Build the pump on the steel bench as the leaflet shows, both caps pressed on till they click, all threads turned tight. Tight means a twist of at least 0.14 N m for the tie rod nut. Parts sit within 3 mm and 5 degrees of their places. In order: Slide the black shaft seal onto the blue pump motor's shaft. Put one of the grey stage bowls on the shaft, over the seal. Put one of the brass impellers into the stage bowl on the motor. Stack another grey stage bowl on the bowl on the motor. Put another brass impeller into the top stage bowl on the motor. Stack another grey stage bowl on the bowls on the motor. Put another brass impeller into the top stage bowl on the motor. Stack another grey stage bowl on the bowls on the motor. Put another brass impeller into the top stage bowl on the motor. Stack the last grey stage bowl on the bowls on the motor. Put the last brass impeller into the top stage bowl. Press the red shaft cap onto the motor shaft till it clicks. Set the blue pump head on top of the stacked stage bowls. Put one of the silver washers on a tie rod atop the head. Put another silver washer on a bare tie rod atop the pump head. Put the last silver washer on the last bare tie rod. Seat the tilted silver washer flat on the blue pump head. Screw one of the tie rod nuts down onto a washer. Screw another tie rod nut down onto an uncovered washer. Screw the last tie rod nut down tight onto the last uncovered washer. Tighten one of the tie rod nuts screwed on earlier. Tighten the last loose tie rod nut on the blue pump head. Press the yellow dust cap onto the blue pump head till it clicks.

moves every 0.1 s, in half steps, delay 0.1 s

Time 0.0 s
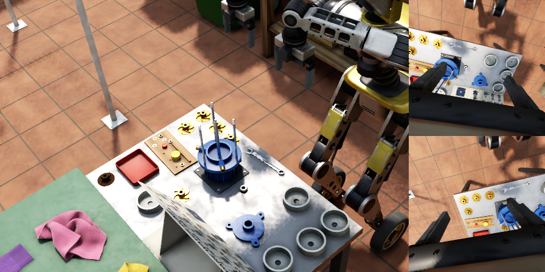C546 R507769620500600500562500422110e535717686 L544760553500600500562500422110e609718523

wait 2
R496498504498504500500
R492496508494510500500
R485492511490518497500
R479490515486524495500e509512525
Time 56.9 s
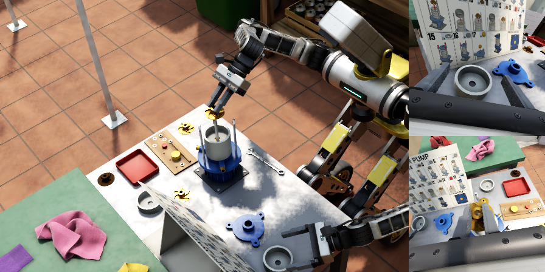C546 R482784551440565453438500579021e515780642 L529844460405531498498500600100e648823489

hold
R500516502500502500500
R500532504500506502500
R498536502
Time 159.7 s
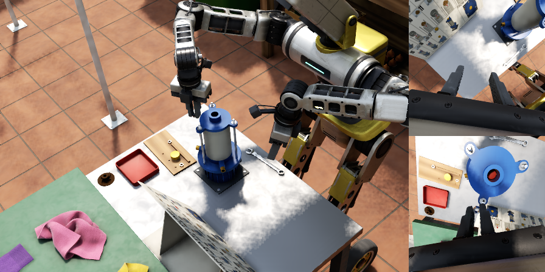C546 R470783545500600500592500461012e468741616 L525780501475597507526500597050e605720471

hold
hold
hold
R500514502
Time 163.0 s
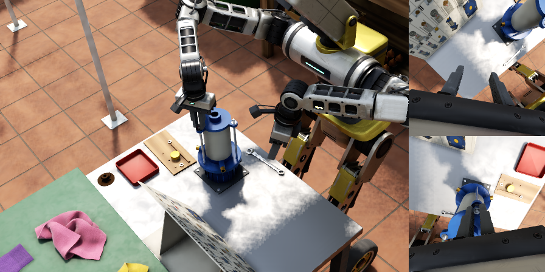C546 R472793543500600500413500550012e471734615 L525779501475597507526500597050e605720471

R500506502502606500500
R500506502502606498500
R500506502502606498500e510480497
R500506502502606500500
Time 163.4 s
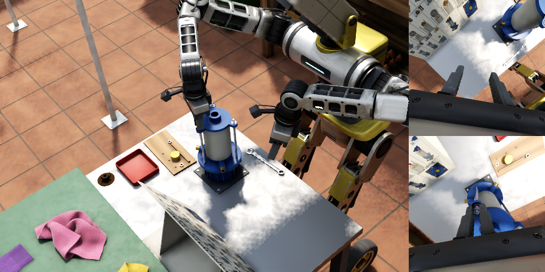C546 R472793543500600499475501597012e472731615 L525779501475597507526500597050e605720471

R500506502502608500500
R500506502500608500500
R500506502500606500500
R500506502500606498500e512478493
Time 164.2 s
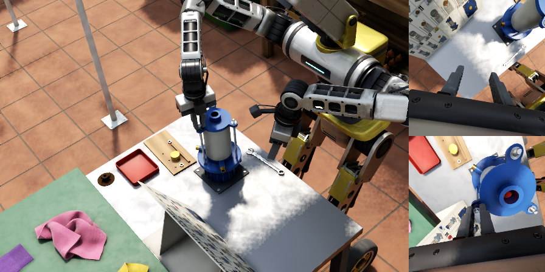C546 R472793543500600500593500537012e477722613 L525779501475597507526500597050e605720471

hold
hold
R500506500502500500510
R500506500502500500506
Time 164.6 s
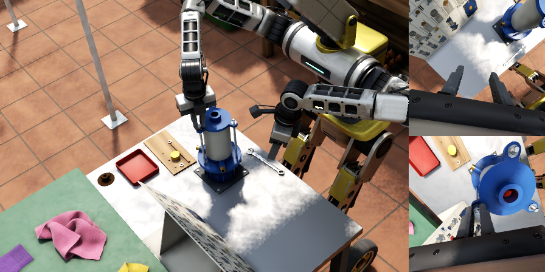C546 R472793543500600499594501535012e477722614 L525779501475597507526500597050e605720471

hold
R500496500
R500494500500492500500
R500494500500456500500
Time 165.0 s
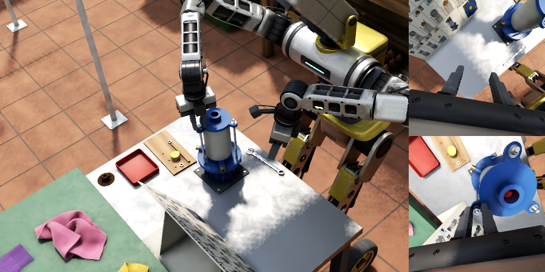C546 R472794543500600500594500535018e477722613 L525779501475597507526500597050e605720471

R500498500500416500500
R500500500500396500500
R500502500500394500500
R500500500500394500500e492516504
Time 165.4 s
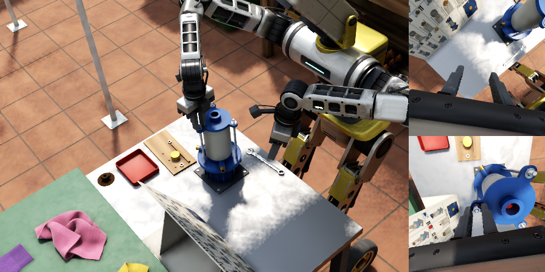C546 R472793543500600500563500577018e475725614 L525779501475597507526500597050e605720471

R500500500500392500500
R500500500500392500500
R500500500500394500500
R500500500500394500500
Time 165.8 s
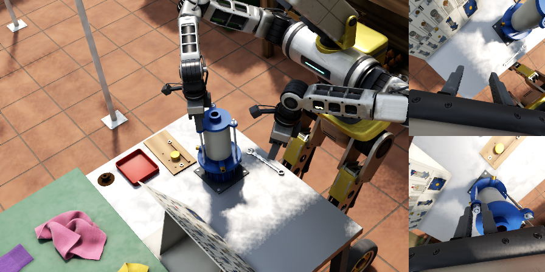C546 R472793543500600500498500600018e473730615 L525779501475597507526500597050e605720471

R500500500500392500500e494514502
R500500500500392500500
R500500500500394500500
R500500500500394500500
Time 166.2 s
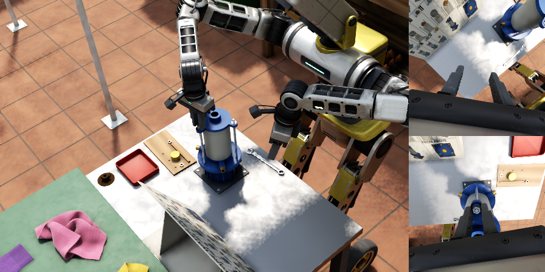C546 R472793543500600500420500560018e471733615 L525779501475597507526500597050e605720471

R500500500500394500500e494514500
R500500500500392500500
R500500500500392500500
R500502500500394500500e496512500
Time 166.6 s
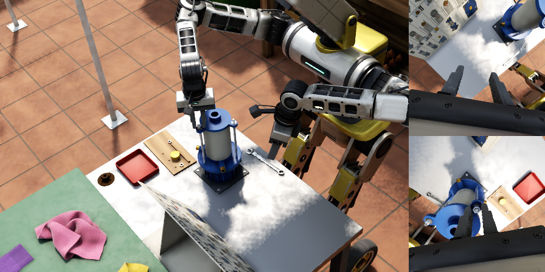C546 R472793543500600500401500484018e469737615 L525779501475597507526500597050e605720471

R500502500500394500500
R500500500500392500500
R500500500500392500500e498508500
R500500500500394500500
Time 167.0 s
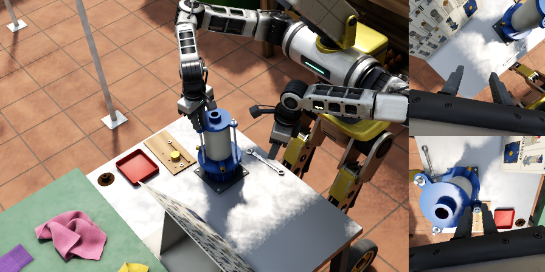C546 R472793543500600500443500418018e468740615 L525779501475597507526500597050e605720471

R500498498500394500500
R500500500500392500500
R500502500500392500500
R500500500500394500500e498506500
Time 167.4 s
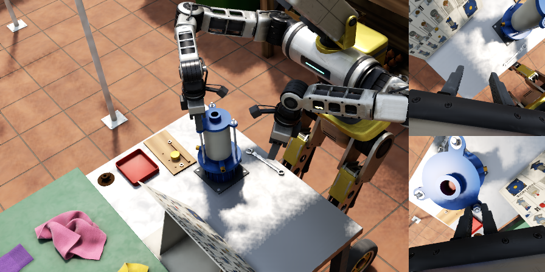C546 R472793543500600500520500402018e468742615 L525779501475597507526500597050e605720471

R500500500500400500500
R500500500500438500500
R500502500500478500500
R500500500
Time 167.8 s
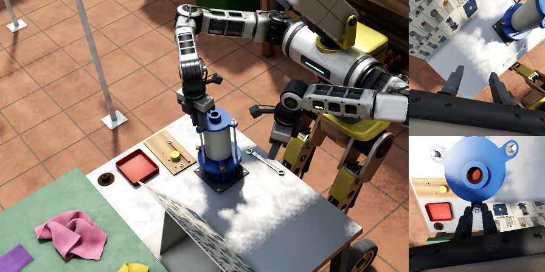C546 R472793543500600500576500435018e467744615 L525779501475597507526500597050e605720471

R500500500500500500495
hold
hold
hold
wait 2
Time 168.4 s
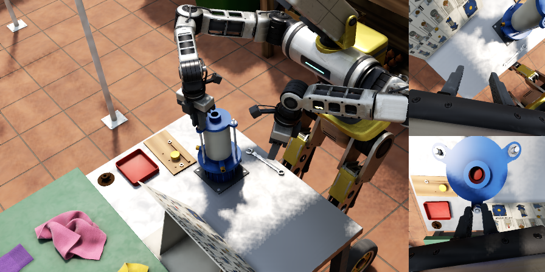C546 R472793543500600500577500436018e467744615 L525779501475597507526500597050e605720471

R500500500500500500496
hold
R500500500500508500496
R500500500500546500500
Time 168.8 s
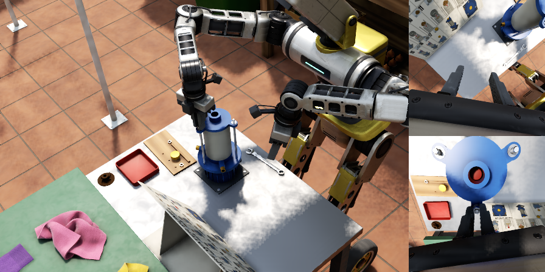C546 R472793543500600500577500436012e467744615 L525779501475597507526500597050e605720471

R500500500500586500500
R500500500500606500500e504484500
R500500500500610500500
R500500502500610500500
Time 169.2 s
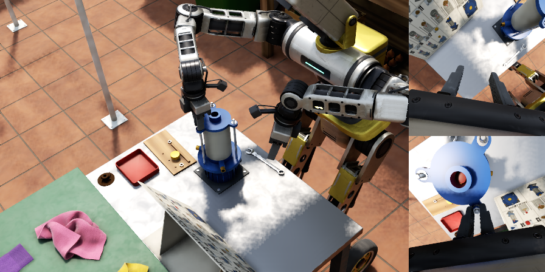C546 R472793543500600500533500406012e468743615 L525779501475597507526500597050e605720471

R500500502500610500500
R500500502500610500500e506482500
R500500502500610500500
R500500502500610500500
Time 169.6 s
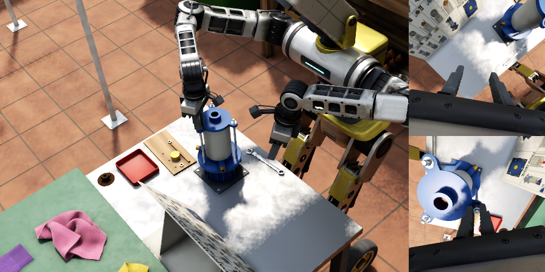C546 R472793543500600500453499412012e468740615 L525780501475597507526500597050e605720471

R500500502500610498500
R500500502500610498500
R500500502500610500500e506482498
R500500502502610500500
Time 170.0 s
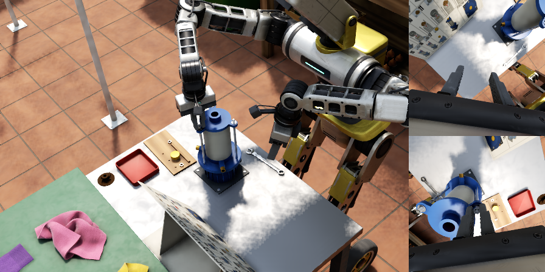C546 R472793543500600499403500474012e469738615 L525779501475597507526500597050e605720471

R500500502502610500500
R500500502500610500500
R500500502500610500500e508480498
R500500502500610500500
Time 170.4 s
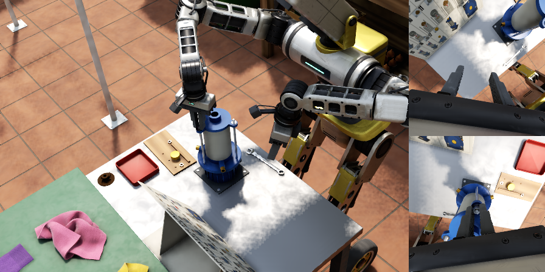C546 R472793543500600500416500554012e470734615 L525780501475597507526500597050e605720471

R500500502500610500500
R500500502500610498500
R500500502500610498500e510480497
R500500502500610500500
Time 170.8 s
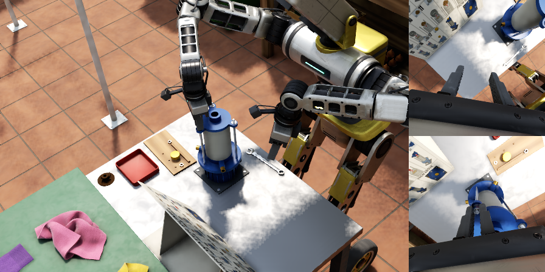C546 R472793543500600500483500598012e472730615 L525780501475597507526500597050e605720471

R500500502502610500500
R500500502500610500500
R500500502500610500500
R500500502500610498500e516474493
